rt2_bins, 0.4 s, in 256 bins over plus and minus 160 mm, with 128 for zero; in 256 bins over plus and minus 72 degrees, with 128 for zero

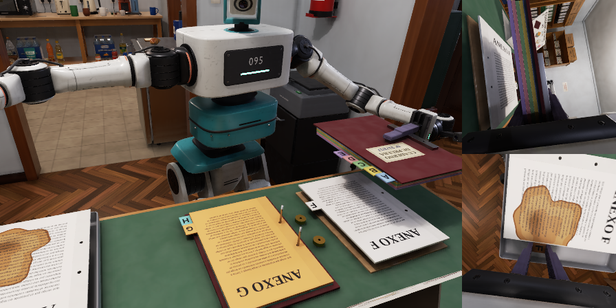R 269 -746 60, 1 1 -100, 98 -22 0, 33. L 479 197 155, 0 -100 1, 0 1 100, 37. Base. Camera 907 -564 536, -74 48 -48, 53 85 2

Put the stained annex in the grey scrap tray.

0 126 123 128 128 128 128 208 128 128 128 128 128 128 255 128 128 128
